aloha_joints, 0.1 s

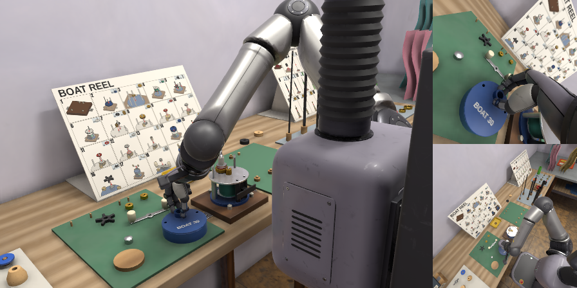R joints 137 16 54 132 -102 -64 123, 390 14 38, 0 -1 -100, 99 -16 0, 16, tips 13 25 104, 20 53 105, 5 53 105, -8 34 49. Torso joints 597. Base. Camera -158 409 429, 69 -64 -35, -69 -72 -5
[2.393, 0.277, 0.943, 2.304, -1.788, -1.120, 2.147, 0.20, 0.013, 0.025, 0.104, 0.020, 0.053, 0.105, 0.005, 0.053, 0.105, -0.008, 0.034, 0.049, 0.597, 0.000, 0.000, 0.000]

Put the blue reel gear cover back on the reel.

[2.403, 0.283, 0.950, 2.302, -1.771, -1.121, 2.133, 0.01, 0.014, 0.040, 0.099, 0.019, 0.047, 0.103, 0.005, 0.046, 0.102, -0.008, 0.035, 0.048, 0.597, 0.000, 0.000, 0.000]
